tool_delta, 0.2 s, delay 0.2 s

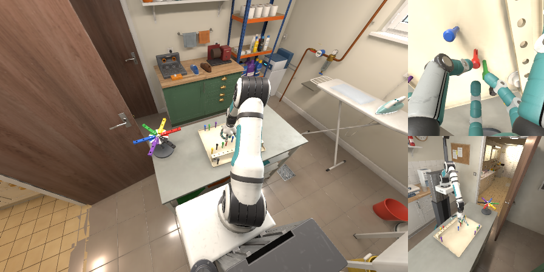R 180 823 645, 0 100 0, -84 0 -54, 27, tips 0 -21 146, 113 -36 129, 13 18 147, -13 17 147, -110 -35 132. Base. Camera 933, 0 78 63, 100 0 0

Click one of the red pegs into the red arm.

R499500528500500500491t500504500i500500500m497496500r503496500l496499496 B500500500
